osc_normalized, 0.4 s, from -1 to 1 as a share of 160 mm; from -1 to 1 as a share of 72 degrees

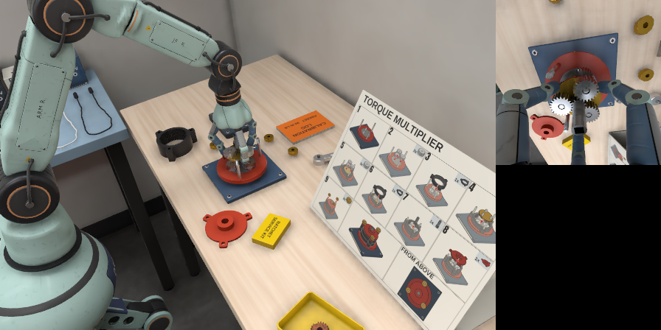R 446 7 79, 1 -1 -100, 79 -62 1, 64, tips 0 -40 146, 35 21 146, -35 20 146. Base. Camera 122 -908 791, 27 74 -62, 89 -44 -14

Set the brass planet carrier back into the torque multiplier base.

[0.001, 0.000, -0.023, 0.000, 0.000, 0.000, 0.30, 0.000, 0.000, 0.000, 0.000, 0.000, 0.000, 0.000, 0.000, 0.000, 0.000, 0.000, 0.000]
